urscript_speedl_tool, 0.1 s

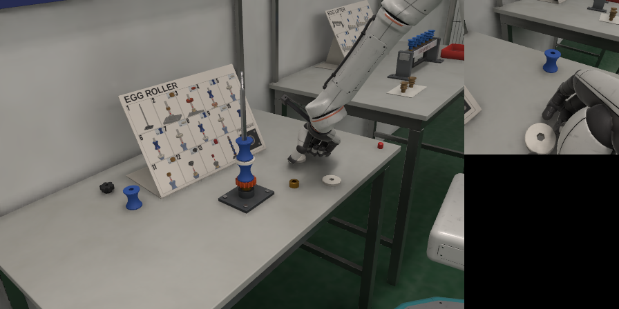R 176 607 1192, -40 88 25, 57 2 82, 36, tips 22 26 165, 21 106 166, 9 62 106, -14 57 94, -31 56 85. Base. Camera 617, -2 44 90, 100 5 0

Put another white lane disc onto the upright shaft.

speedl(in_tool([0.000, 0.000, 0.000, 0.00, 0.00, 0.00]), a=5)
rq_move(200)
set_thumb([0.000, 0.000, 0.000])
set_index([0.000, 0.000, 0.000])
set_middle([0.000, 0.000, 0.000])
set_ring([0.000, 0.000, 0.000])
set_little([0.000, 0.000, 0.000])
set_base([0.000, 0.000, 0.00])
